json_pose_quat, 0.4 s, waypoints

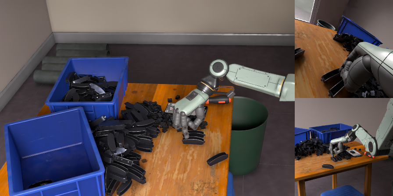R 350 -622 33, 26 -1 -97, 86 -46 23, 0, tips 28 53 97, 23 58 149, 7 53 90, -13 48 80. Camera 1489 104 1058, -66 -52 -54, -57 82 -8
{"arm": {"position": [0.350, -0.622, 0.033], "rotation": [0.071, 0.848, 0.515, 0.108], "gripper": 0.000, "thumb": [0.028, 0.053, 0.097], "index": [0.023, 0.058, 0.149], "middle": [0.007, 0.053, 0.090], "ring": [-0.013, 0.048, 0.080]}}

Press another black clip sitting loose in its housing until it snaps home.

{"arm": {"position": [0.350, -0.619, 0.021], "rotation": [0.002, 0.913, 0.401, 0.082], "index": [0.023, 0.057, 0.148], "middle": [0.007, 0.052, 0.090]}}
